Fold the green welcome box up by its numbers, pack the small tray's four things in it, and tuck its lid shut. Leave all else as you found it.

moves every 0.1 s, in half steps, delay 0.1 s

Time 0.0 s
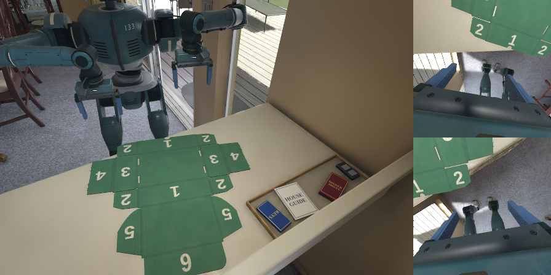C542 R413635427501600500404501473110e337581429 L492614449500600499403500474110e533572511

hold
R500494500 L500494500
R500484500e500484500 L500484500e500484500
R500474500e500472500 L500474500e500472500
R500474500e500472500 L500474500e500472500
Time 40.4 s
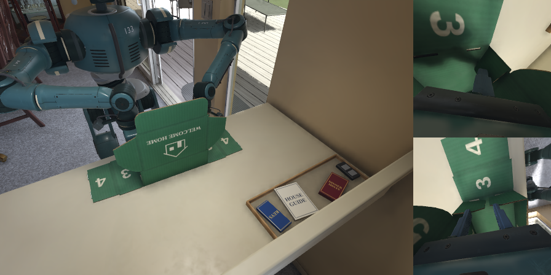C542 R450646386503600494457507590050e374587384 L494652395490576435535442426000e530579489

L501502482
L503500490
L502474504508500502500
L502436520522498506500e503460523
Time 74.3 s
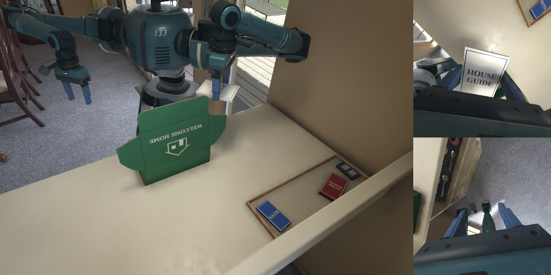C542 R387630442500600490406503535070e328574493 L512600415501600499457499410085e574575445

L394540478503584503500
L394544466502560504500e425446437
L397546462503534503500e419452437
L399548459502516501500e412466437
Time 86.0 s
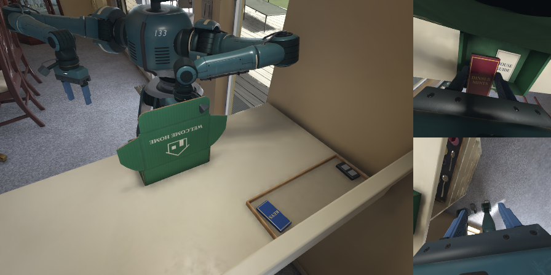C542 R387630442500600490406503535070e328575493 L486636406495600497412495452057e560572427

hold
L501538496500500503500
L503574493499500504500
L505588494499500504500
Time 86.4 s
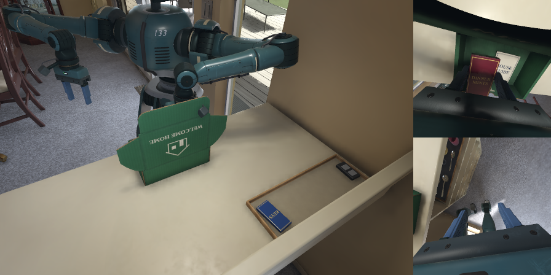C542 R387630442500599490406503535070e328574493 L486640405494600497412494452057e560573427

L503584500497500503500
L500566503497500503500
L499544502
L500520500
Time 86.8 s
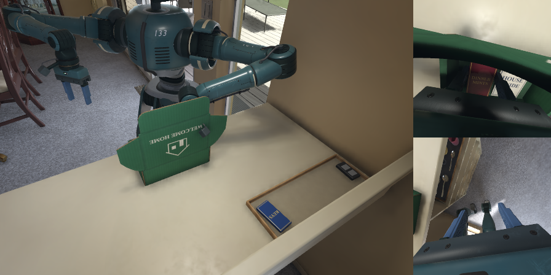C542 R387630442500600490407503535070e328575493 L486657404492600496413491452057e560580425

L500506500500500500510
hold
hold
hold
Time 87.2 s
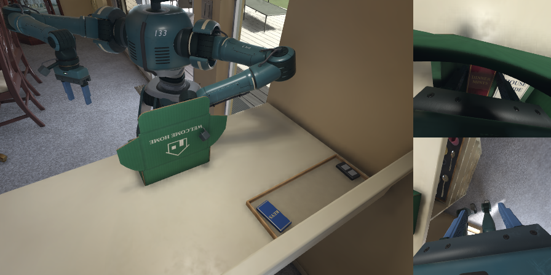C542 R387630442500600490407503535070e328575493 L486660404492600495413490452067e559581424

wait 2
L499448502
L497394503
L499372514
L501376527
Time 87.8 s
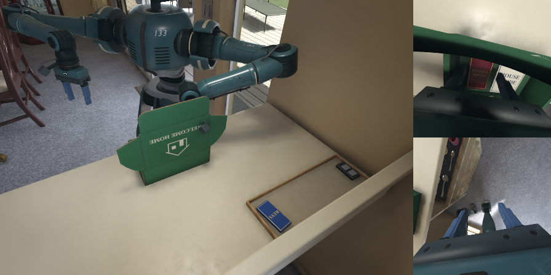C542 R387630442500600490406503535070e328575493 L486649404491600495413490452067e561578426

L506380541
L514386550501500498539
L538392551
L562402545501498498500
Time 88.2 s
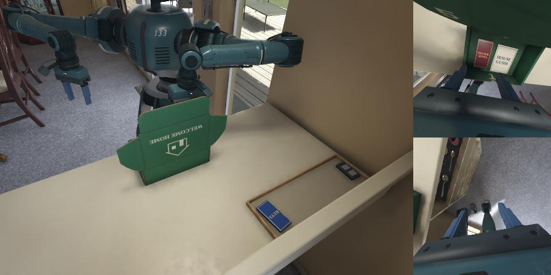C542 R387630442500600490406503535070e328575493 L487624412491600495413490452071e565573432

L583414534501488498500
L599424518503476500500
L603442483503460500500
L603458449504448498500
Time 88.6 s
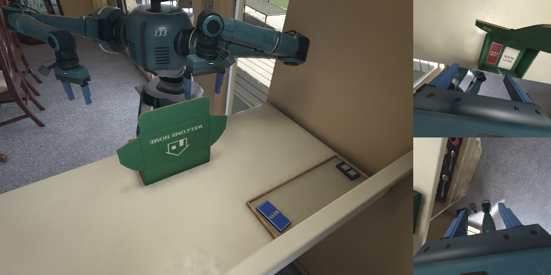C542 R387630442500600490406503535070e328575493 L504605420492600495417490445106e574578444

L593480421505442497500
L581496403505440497500
L576512394503438497500
L573522394503440497500e493488492
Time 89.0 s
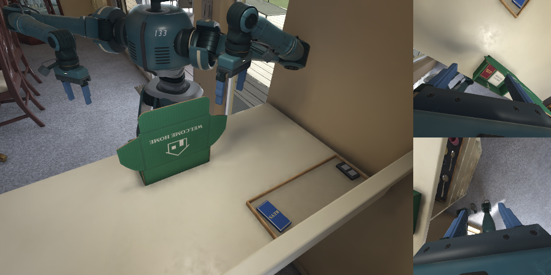C542 R387630442500599490407503535070e328575493 L523599405494600496445493417106e577583447

L572536396503440497500
L567546398503440497500
L566558399503440497500
L563560400503440497500
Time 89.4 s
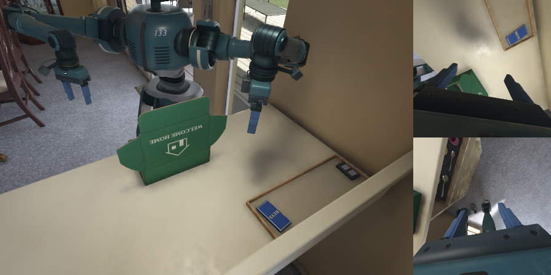C542 R387630442500599490407503535070e328574493 L538606383496600497486496401106e575581444

L555568403503440497500
L546578406501440496500
L535590412501440496500
L523598418501442498500
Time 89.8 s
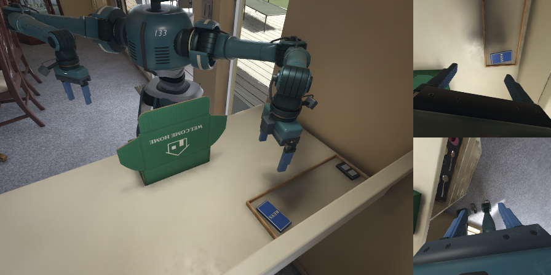C542 R387630442500599490406503535070e328574493 L549620363499600499529499404106e568578435

L512604422501456498500
L508602427500472497500
L506572451498486499500
L506536477
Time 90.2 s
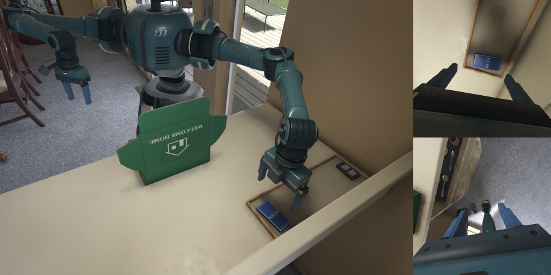C542 R387630442500600490407503535070e328574493 L553643345500600501559501419106e553583418

L505510491
hold
hold
L500502500
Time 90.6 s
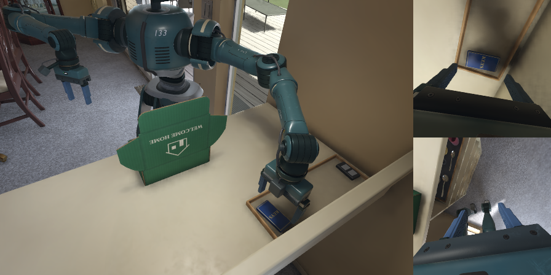C542 R387630442500599490406503535070e328574493 L553645343499600500560501420106e552584417

L502508501
L503540503500502500500
L503572505500504500500
L503574505e497522495
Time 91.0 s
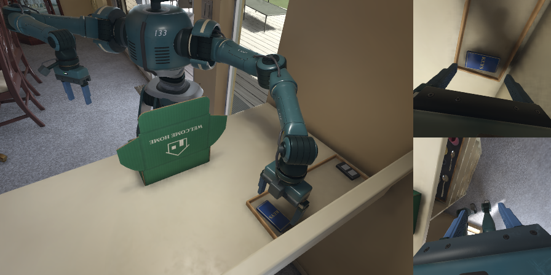C542 R387630442500599490406503535070e328574493 L553648343500600500559500420106e552585417

L503556503
L500530500
hold
hold
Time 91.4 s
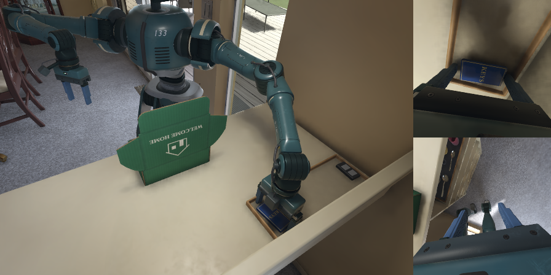C542 R387630442500600490406503535070e328574493 L554661344500600500559500419106e551589417

hold
L500500500500500500495
hold
L500500500500500500495
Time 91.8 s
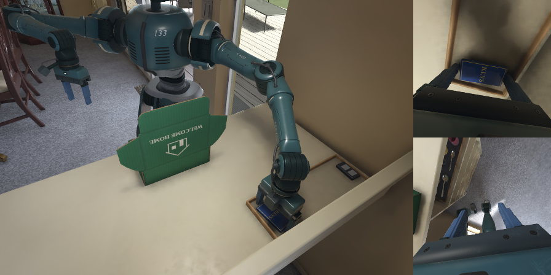C542 R387630442500600490407503535070e328575493 L554661344500600500559500419101e551589417

hold
L500500500500500500495
hold
L500500500500500500495
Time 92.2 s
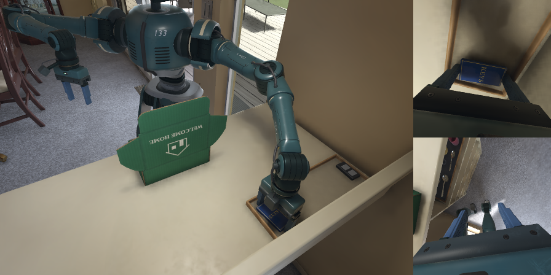C542 R387630442500600490407503535070e328575493 L554661344500600500559500419094e551589417

hold
L500500500500500500495
L500500500500500500505
L500500500500500500505
L500500500500500500505
L500500500500500500505
L500494500500500500505
